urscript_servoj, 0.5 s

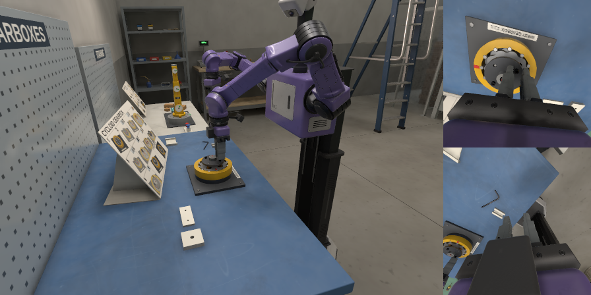R joints 147 69 53 127 77 114 -120, 380 -260 202, 0 0 -100, -71 -71 0, 26. L joints 145 22 29 109 -26 -63 61, 473 164 105, 1 0 -100, -2 100 0, 17. Torso joints 717. Base. Camera 702 979 514, -25 -88 -41, -96 29 -3
servoj([2.5588, 1.1960, 0.9312, 2.2100, 1.3470, 1.9929, -2.1030]) # right
rq_move(185) # right
servoj([2.5224, 0.3917, 0.5137, 1.9074, -0.4563, -1.1066, 1.0702]) # left
rq_move(208) # left
set_torso([0.717])
set_base([0.000, 0.000, 0.0000])

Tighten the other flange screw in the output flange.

servoj([2.6433, 0.1151, 0.3048, 1.9018, -0.0813, -0.9490, 1.9455]) # left
set_base([0.000, 0.000, -0.0002])
